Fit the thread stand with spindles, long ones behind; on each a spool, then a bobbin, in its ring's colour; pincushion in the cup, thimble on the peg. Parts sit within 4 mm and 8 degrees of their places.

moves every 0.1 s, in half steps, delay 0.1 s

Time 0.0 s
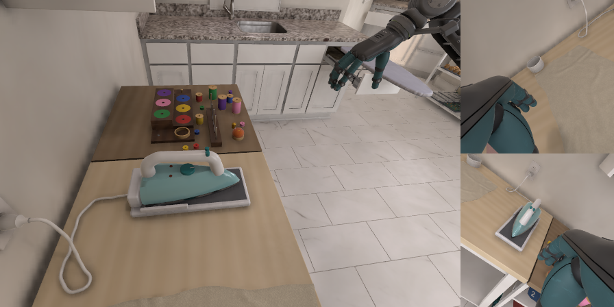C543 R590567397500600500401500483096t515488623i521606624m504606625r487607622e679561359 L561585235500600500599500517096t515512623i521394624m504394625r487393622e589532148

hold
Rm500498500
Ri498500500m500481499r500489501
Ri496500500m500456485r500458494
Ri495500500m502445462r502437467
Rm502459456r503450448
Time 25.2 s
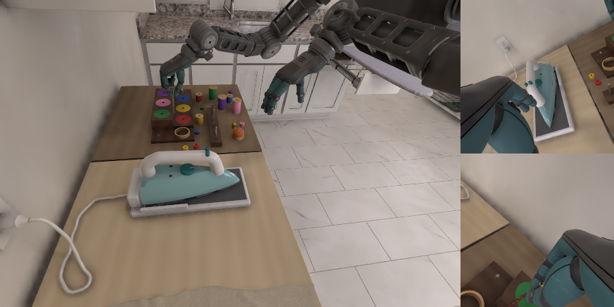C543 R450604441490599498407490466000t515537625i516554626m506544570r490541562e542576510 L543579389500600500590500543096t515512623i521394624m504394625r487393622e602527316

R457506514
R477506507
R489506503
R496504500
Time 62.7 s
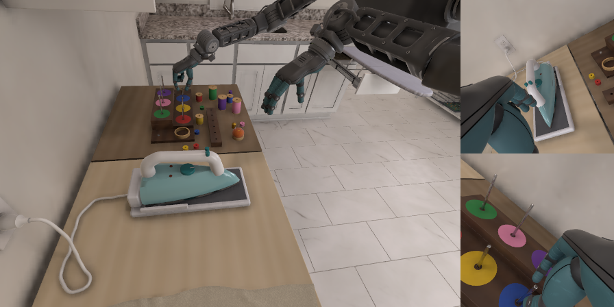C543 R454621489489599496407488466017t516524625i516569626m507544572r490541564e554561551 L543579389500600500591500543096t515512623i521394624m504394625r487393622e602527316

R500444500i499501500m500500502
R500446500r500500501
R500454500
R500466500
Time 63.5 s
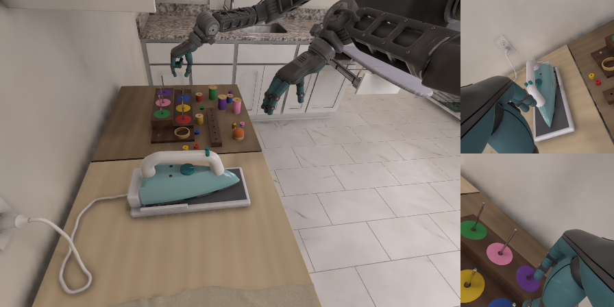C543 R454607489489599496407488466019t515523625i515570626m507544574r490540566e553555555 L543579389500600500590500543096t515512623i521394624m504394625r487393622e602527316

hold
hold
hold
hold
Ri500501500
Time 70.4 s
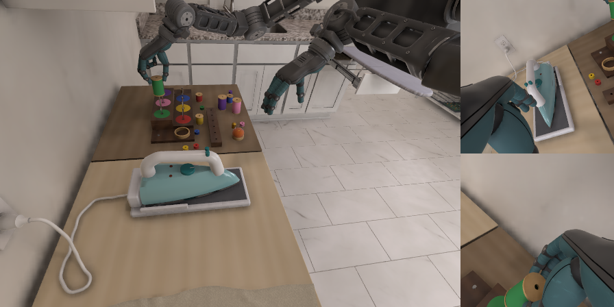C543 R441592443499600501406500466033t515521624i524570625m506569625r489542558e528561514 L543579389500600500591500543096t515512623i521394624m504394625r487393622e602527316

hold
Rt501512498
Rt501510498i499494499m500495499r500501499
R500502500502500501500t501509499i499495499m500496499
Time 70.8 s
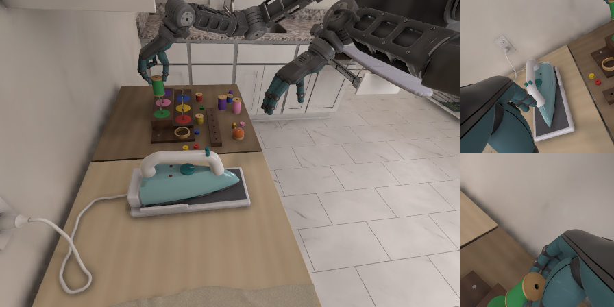C543 R441592444499600501406500466032t515522624i524570626m506569625r490543557e528561514 L543579389500600500590500543096t515512623i521394624m504394625r487393622e602527316

R499504502t501508499m500497499
R499506502502500504500t501507499
R499506502t500506499i500496499r500499501
R500504500502500501500m500498499r500499502
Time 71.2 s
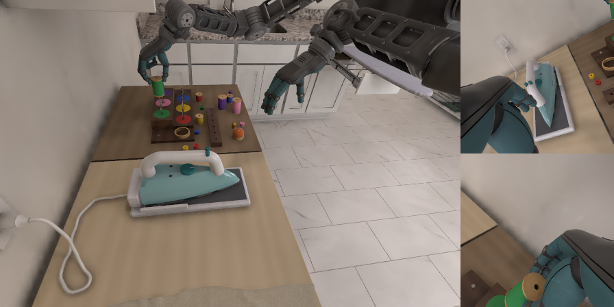C543 R441593444498600502406498466033t515521625i524570626m506569625r490544556e528562514 L543579389500600500590500543096t515512623i521394624m504394625r487393622e602527316

R500502500t500506499i500497499r500499502
R500506500
R500512500t501507499
Rt501509498i499495499m500496499
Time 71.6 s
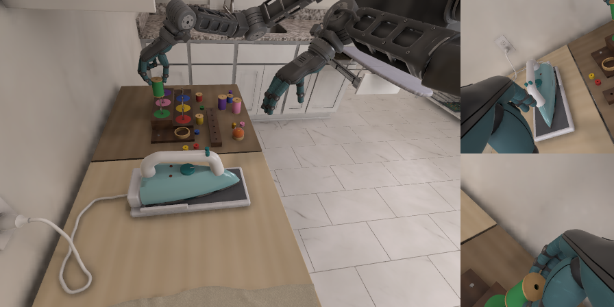C543 R441595444498600503406499466033t515521624i524570625m506569625r490542558e528562514 L543579389500600500590500543096t515512623i521394624m504394625r487393622e602527316

Rt501510498r500500499
Ri499494499
Rt501511498m500495499r500501498
R500502500
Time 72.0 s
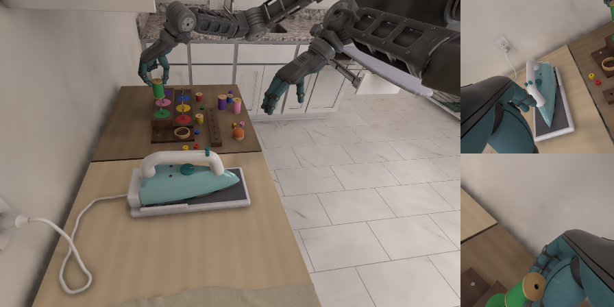C543 R441595444498600503406499466033t515522624i524570625m507569625r490543557e528562514 L543579389500600500591500543096t515512623i521394624m504394625r487393622e602527316

R500512500
R500528500t501510499
R500542500501500498500t501509499
R500552500m500496499
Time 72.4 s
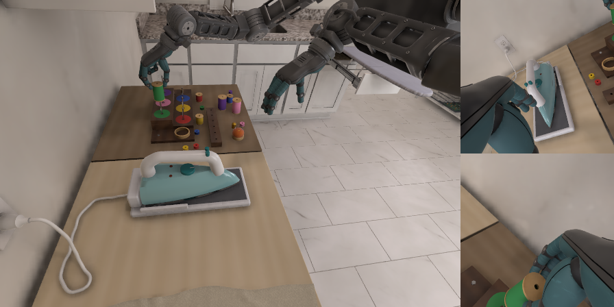C543 R441601444498600503406499466033t515521625i524570625m507569625r490543556e529563513 L543579389500600500590500543096t515512623i521394624m504394625r487393622e602527316

R500556500t501508498i499495499m500497499
R500558500t501506499i499496499m500498499r500499501
R500548500t501505499i499497499r500499502
R500536500t501506499r500499503
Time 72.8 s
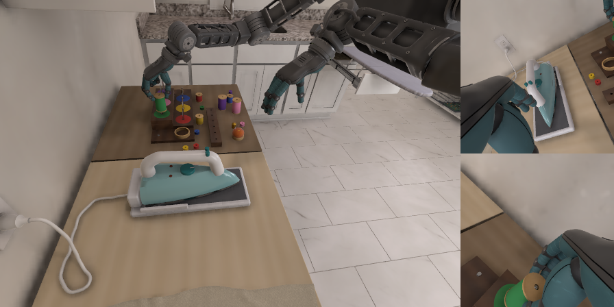C543 R440612444498600503406500465033t515521624i524570625m507569625r490542557e531566512 L543579389500600500590500543096t515512623i521394624m504394625r487393622e602527316

R500518500t501508498i500496499m500497499r500500502
Rt501511498i500495499m500496499r500500499
R500500500t501512498i499494499m500495499
Rt501513498i499493499r500501498
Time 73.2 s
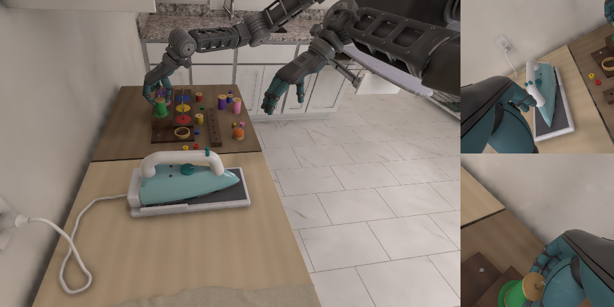C543 R440614444498600503406499466033t515522624i524570625m507569625r490542557e532567512 L543579389500600500591500543096t515512623i521394624m504394625r487393622e602527316

Rt501510498i499494499m500496499
Rt500503500i500498500m500499500r500500501
Rt500499500i500501500m500501500
Rt500497500i500503500m500503500
Rt500495500i500505500m500505500
Rt500484500i500515500m500518500r500498504
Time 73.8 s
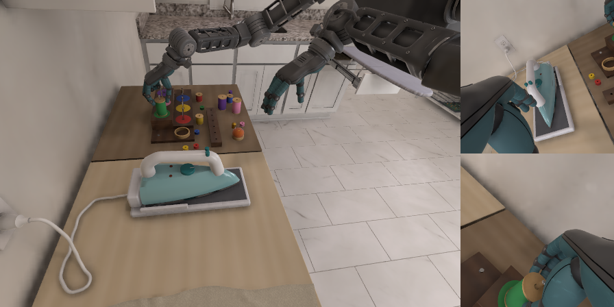C543 R440614444498600503406499466037t515519624i524572625m507571625r490543558e532567512 L543579389500600500591500543096t515512623i521394624m504394625r487393622e602527316

R500496500t500488500m500515500r500498506
R500484500t500493500r500498506
R500470500r500500504
R505454503
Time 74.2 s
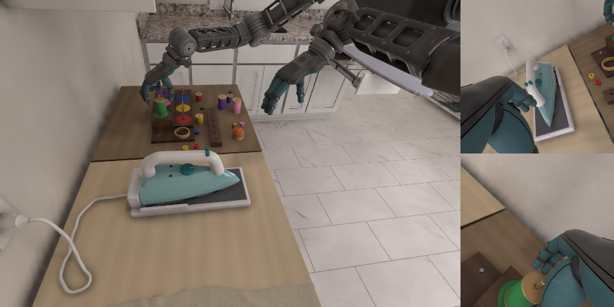C543 R441612444498600503406499465064t515507625i524586626m507586626r490540564e531566512 L543579389500600500590500543096t515512623i521394624m504394625r487393622e602527316

R518446509r500500502
R544454520
R570472531
R590492540e542504581
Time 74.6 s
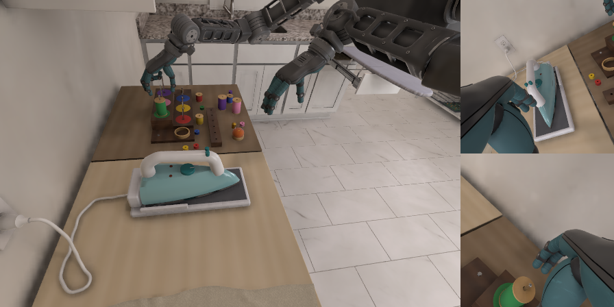C543 R447602446498600503406499466064t515507625i524586625m507587626r490540566e534566521 L543579389500600500591500543096t515512623i521394624m504394625r487393622e602527316

R597504544498500499500
R597512544
R598520543
R598524543
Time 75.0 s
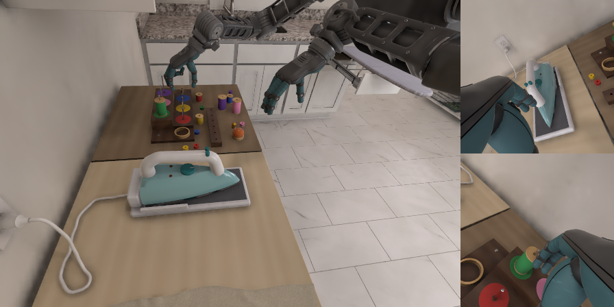C543 R467603455498600502406499465064t515507625i524586625m507587626r490540566e546566538 L543579389500600500591500543096t515512623i521394624m504394625r487393622e602527316

R596526542499500497500
R596530542
R594532542e552464569
R594534542498500499500e550458565
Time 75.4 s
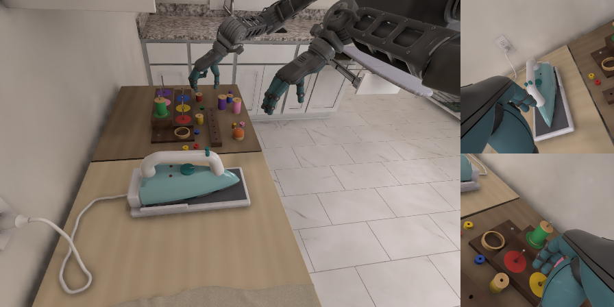C543 R488609464499600502406499465064t515507625i524586625m507587626r490540566e558561553 L543579389500600500591500543096t515512623i521394624m504394625r487393622e602527316

R592536541e548456559
R589538538e545458550
R582538535e541460541
R562532528e533472527
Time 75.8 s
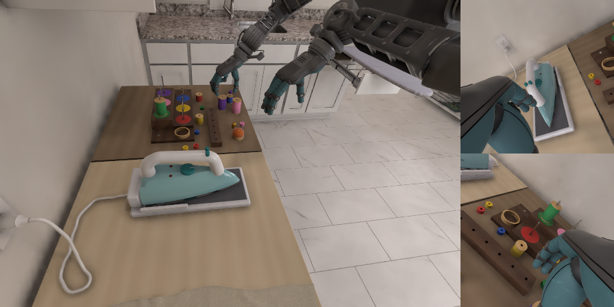C543 R508617472499600501406499465064t515507625i524586625m507587626r490540566e567552564 L543579389500600500591500543096t515512623i521394624m504394625r487393622e602527316

R543524519e521484515
R523516509
R510510506
hold
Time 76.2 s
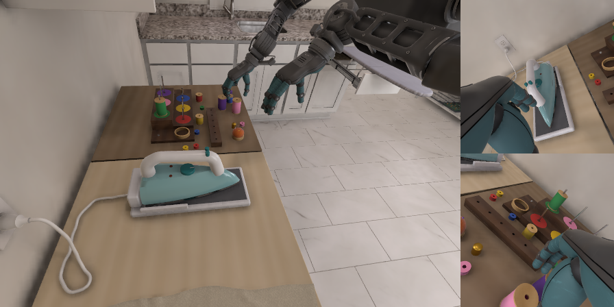C543 R516621475499600501407500464064t515507625i524586625m507587626r490540566e571549567 L543579389500600500590500543096t515512623i521394624m504394625r487393622e602527316

R500502500
hold
hold
hold
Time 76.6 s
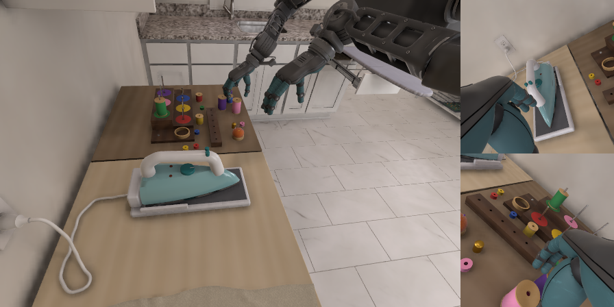C543 R516622475499600501407500464064t515507625i524586625m507587626r490540566e571550567 L543579389500600500590500543096t515512623i521394624m504394625r487393622e602527316

R499506502500502500500t500511500i500488500m500488500
R501514503
R502522501t500511500i500488500m500488500
R502526501t500509500
R500524500t500503500i500495500m500494500
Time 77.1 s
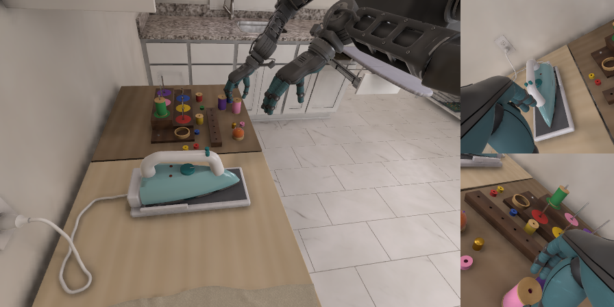C543 R516625476499600501406500465040t515519625i524573626m507574626r490540566e572552566 L543579389500600500591500543096t515512623i521394624m504394625r487393622e602527316

R500520500t500503500
Rt500504499i499497499m500497499
Rt501516496i499494498m499495497r500500497
Rt502522494i499491498m499492497
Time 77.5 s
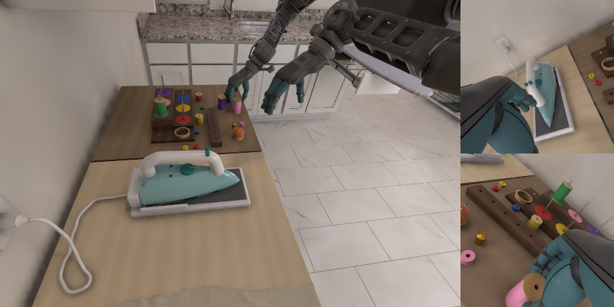C543 R516628476499600501406500465034t515521625i524571625m507570625r490540566e573554565 L543579389500600500591500543096t515512623i521394624m504394625r487393622e602527316

Rt502518496m500493498r500500497
Rt502516496i499490498m500492498r500500497
R500498500t502514497m500493498r500500497
R500486500t501513497i499491498r500500497
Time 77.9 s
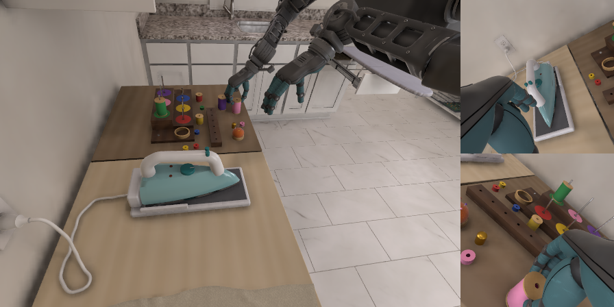C543 R516628476499600501406500465032t515523624i524571625m506570625r490540562e573554565 L543579389500600500591500543096t515512623i521394624m504394625r487393622e602527316

R497466501t501512497i499492498m500494498r500500497
R490438501t501511498i499493499m500495499
R480416498t501511498r500501497e459446517
R464406494m500496499e450446510
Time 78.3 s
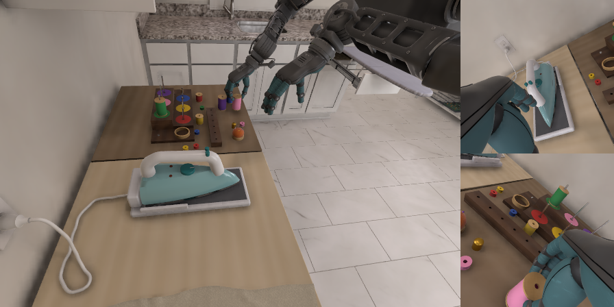C543 R515619476499600501406499465033t515523624i524570625m506570625r490540558e568546567 L543579389500600500591500543096t515512623i521394624m504394625r487393622e602527316

R444410492t501510498i499494499
R427422489r500501499
R414434488t501509499i499495499m500497499r500502499
R406446485t501508499
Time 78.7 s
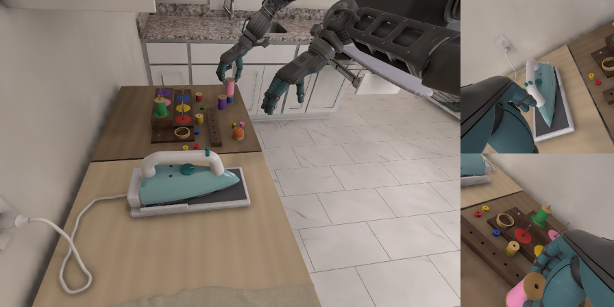C543 R502601474499600501406500466033t515522624i524570626m506570625r490542556e559542566 L543579389500600500590500543096t515512623i521394624m504394625r487393622e602527316

R402456485
R398466483
R394474483t501507498m500498499
R392482482t501507499i499496499r500500501
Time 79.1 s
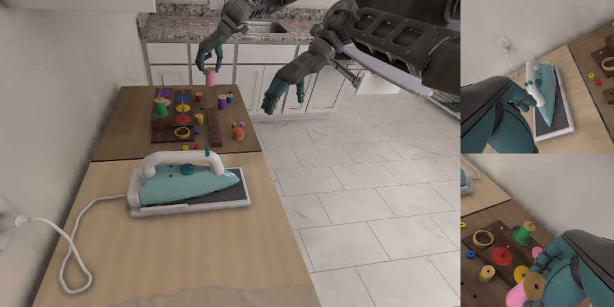C543 R481593471500600501406500466033t515522624i524570626m506570625r490543556e550550556 L543579389500600500590500543096t515512623i521394624m504394625r487393622e602527316

R394486483
R394490483t502510498i499495499m500496499
R393496484t502512498i500494499
R395502484i500493499m500495499
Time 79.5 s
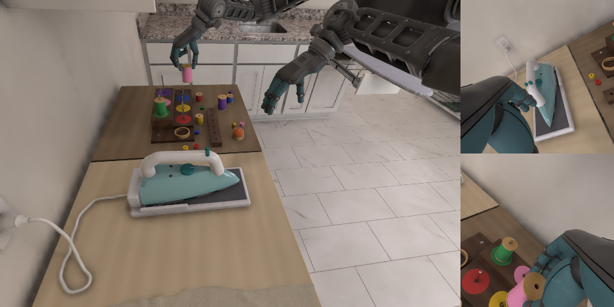C543 R458590468500600501406500466033t515522624i523571625m506570625r490543557e539556542 L543579389500600500590500543096t515512623i521394624m504394625r487393622e602527316

R403506483t501511498r500500499
R426508488t501510498
R450510493t501509498i499494498m500496499
R472510497t501508499i499494499
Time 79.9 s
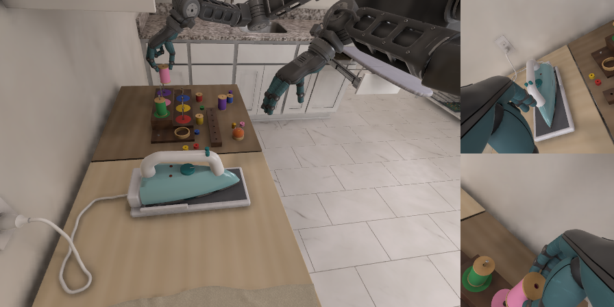C543 R440591465500600501406500466033t515523624i524570626m507570625r490543556e531557530 L543579389500600500590500543096t515512623i521394624m504394625r487393622e602527316

R485508498t501507499i499495499m500497499r500500501
hold
R499502502
Rm500498500
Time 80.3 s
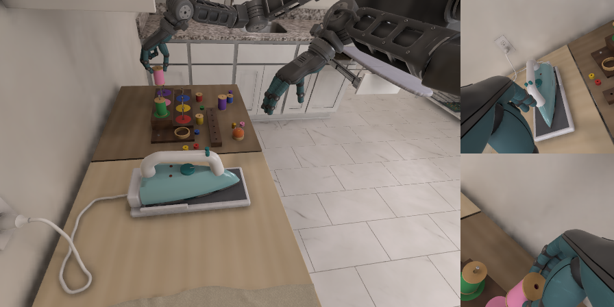C543 R437592465499600501406500466033t515522625i524570626m507570625r490543556e530557528 L543579389500600500591500543096t515512623i521394624m504394625r487393622e602527316

Rr500499501
Ri499496499
hold
Rt501507499
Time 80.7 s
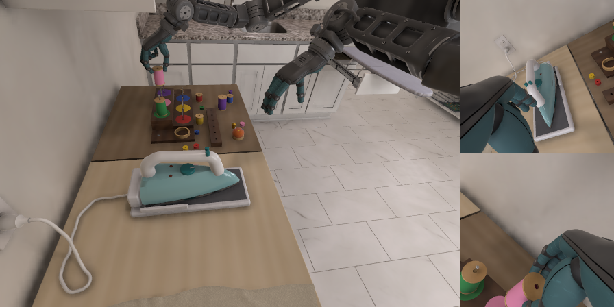C543 R437593465499600501406499466033t515522625i524570626m507570626r490542557e531557528 L543579389500600500591500543096t515512623i521394624m504394625r487393622e602527316

Rr500500501
hold
R500502500502500501500
R503504499502500504500
R503506499
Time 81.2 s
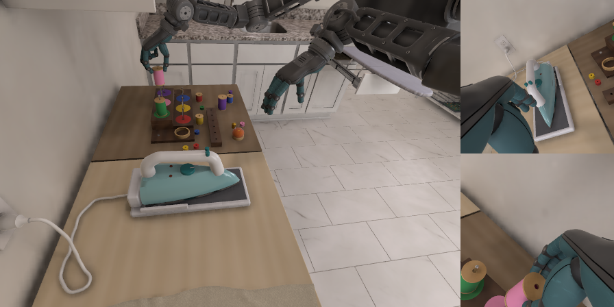C543 R437593465498600502406499466034t515522625i524570625m507570626r490542558e531558529 L543579389500600500590500543096t515512623i521394624m504394625r487393622e602527316

R500506500502500501500
R497508501
R500510500
hold
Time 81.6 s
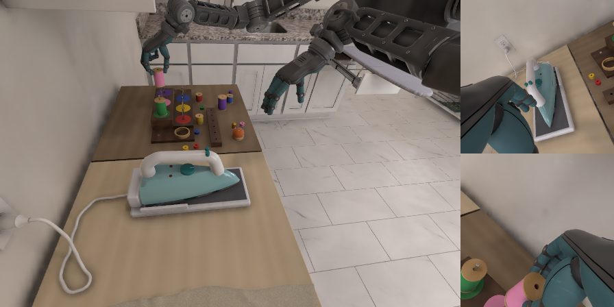C543 R437595465497600503406498466034t515522625i524570625m507570626r490542558e531558528 L543579389500600500590500543096t515512623i521394624m504394625r487393622e602527316

R500502500
hold
hold
R500514500
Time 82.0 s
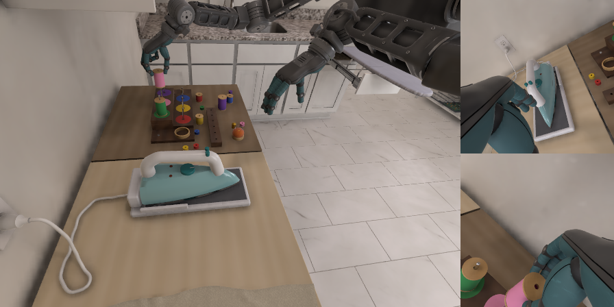C543 R437595465497600503406498466034t515522625i524570625m507570626r490542558e531558528 L543579389500600500591500543096t515512623i521394624m504394625r487393622e602527316

R500528500
R503544499
R503552499
R500558500
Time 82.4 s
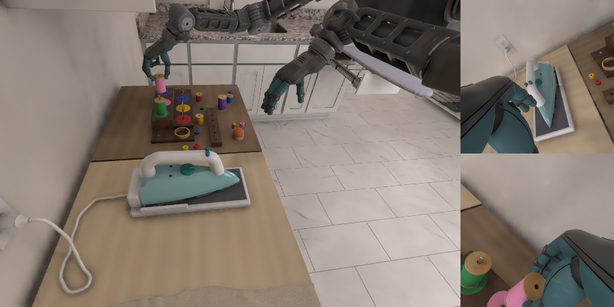C543 R437603465497600503406499466034t515522625i524570625m507570626r490542558e533560528 L543579389500600500590500543096t515512623i521394624m504394625r487393622e602527316

R500556500
R500548500
R501534498
R501518498
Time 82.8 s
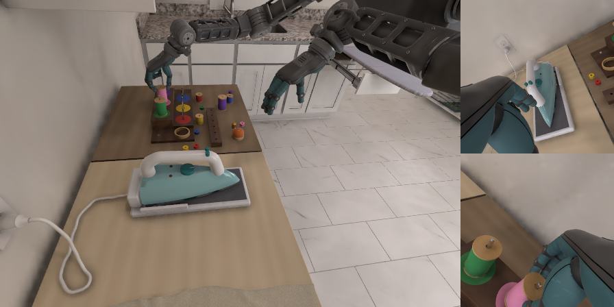C543 R437613465497600503406499466034t515522625i524570625m507570626r490542558e534563526 L543579389500600500590500543096t515512623i521394624m504394625r487393622e602527316

hold
hold
Rt500505499i500497499
Rt500502500i500499500m500499500
Rt500499500i500501500m500501500
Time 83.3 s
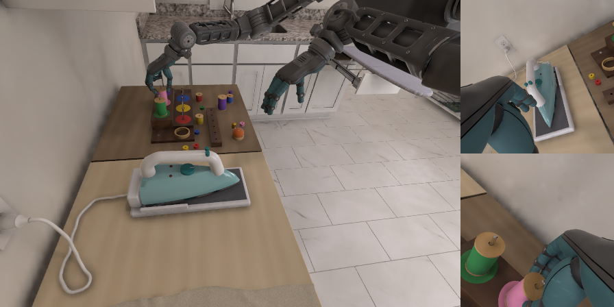C543 R437614465497600503406498466034t515521625i524571625m507570626r490542558e534564526 L543579389500600500591500543096t515512623i521394624m504394625r487393622e602527316

Rt500497500i500503500m500503500
R500500500t500495500i500505500m500506500
R500498500t500485500i500515500m500516500r500499503
R500486500t500488500i500513500r500499505
R500470500r500499505
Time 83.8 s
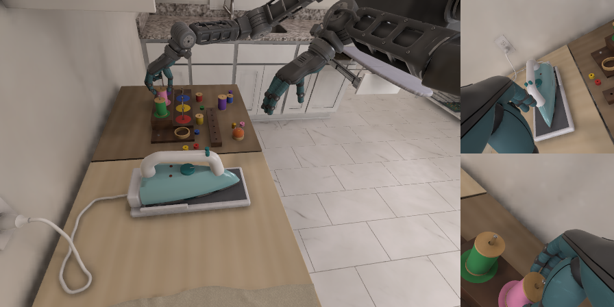C543 R437614465497600503406499466055t515511625i524582626m507581626r490542560e534563526 L543579389500600500591500543096t515512623i521394624m504394625r487393622e602527316

R503454502r500499504
R514444504m500500499r500499503
R538454511
R563470519
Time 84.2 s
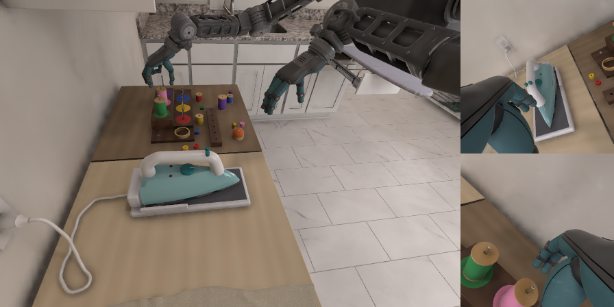C543 R439604465497600503406498466065t515507625i524586625m507587625r490540565e535561531 L543579389500600500590500543096t515512623i521394624m504394625r487393622e602527316

R586492524499500497500t500501500e539488570
R595506524
R598520527
R598528527
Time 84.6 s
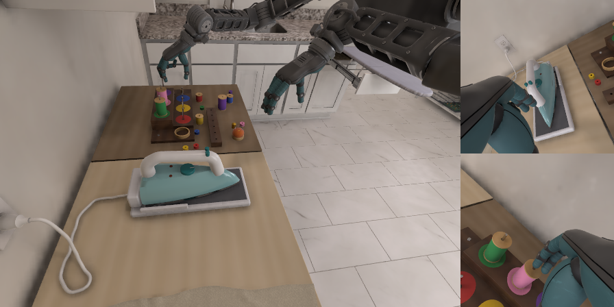C543 R458603470498600502406499466064t515507625i524586625m507586625r490540566e545558546 L543579389500600500591500543096t515512623i521394624m504394625r487393622e602527316

R596532527498500499500
R594534526
R594540526499500497500
R592542525e539462547
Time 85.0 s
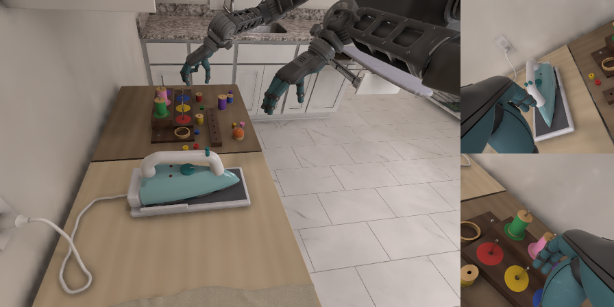C543 R478610475498600502406499466064t515507625i524586625m507586625r490540566e556553558 L543579389500600500591500543096t515512623i521394624m504394625r487393622e602527316

R584542523499500497500
R576540520
R559534514498498499500
R539526509
